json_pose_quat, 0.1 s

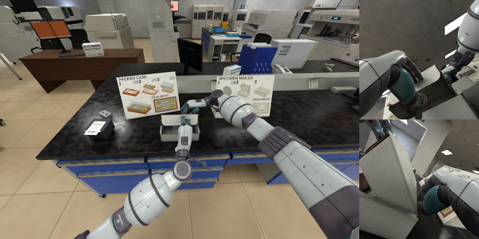R 851 -103 57, -3 51 -86, 10 86 51, 0, tips 21 50 153, 30 65 155, 6 63 154. L 687 -82 138, 94 -7 -33, -33 2 -94, 40, tips 18 -19 154, 30 -77 157, 6 -80 155. Base. Camera 197 -7 623, 74 -6 -67, -9 -100 0
{"right": {"position": [0.851, -0.103, 0.057], "rotation": [0.028, -0.045, -0.963, -0.264], "gripper": 0.000, "thumb": [0.021, 0.050, 0.153], "index": [0.030, 0.065, 0.155], "middle": [0.006, 0.063, 0.154]}, "left": {"position": [0.687, -0.082, 0.138], "rotation": [0.393, -0.557, 0.596, -0.424], "gripper": 0.040, "thumb": [0.018, -0.019, 0.154], "index": [0.030, -0.077, 0.157], "middle": [0.006, -0.080, 0.155]}, "base": [0.000, 0.000, 0.000]}

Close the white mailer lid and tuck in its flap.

{"right": {"position": [0.851, -0.103, 0.056], "rotation": [0.028, -0.043, -0.963, -0.263], "thumb": [0.022, 0.053, 0.153], "index": [0.030, 0.062, 0.154]}, "left": {"position": [0.687, -0.081, 0.132], "rotation": [0.359, -0.580, 0.617, -0.391], "gripper": 0.058, "thumb": [0.021, -0.013, 0.154], "index": [0.029, -0.088, 0.155], "middle": [0.006, -0.097, 0.153]}}
